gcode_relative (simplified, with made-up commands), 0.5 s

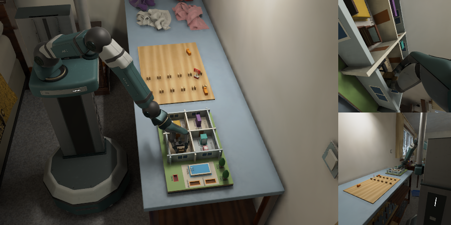R 443 549 49, 54 3 -84, -2 100 2, 10, tips 16 29 124, 16 63 125, 6 45 63. Base. Camera 1309 363 1214, -68 10 -72, 15 99 0

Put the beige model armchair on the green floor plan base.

G91 G1 X-0.5 Y0.1 Z-9.6 A0.0 B0.0 C0.0 S0.0
